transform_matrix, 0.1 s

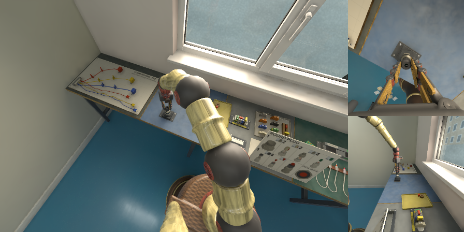R 526 503 130, 0 0 -100, 59 -81 0, 31. Camera 37 226 1049, 42 19 -89, 41 -91 0
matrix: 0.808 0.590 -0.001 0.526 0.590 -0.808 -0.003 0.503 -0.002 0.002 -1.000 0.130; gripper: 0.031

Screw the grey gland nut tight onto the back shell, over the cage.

matrix: 0.808 0.589 0.000 0.526 0.589 -0.808 -0.002 0.502 -0.001 0.001 -1.000 0.121; gripper: 0.022
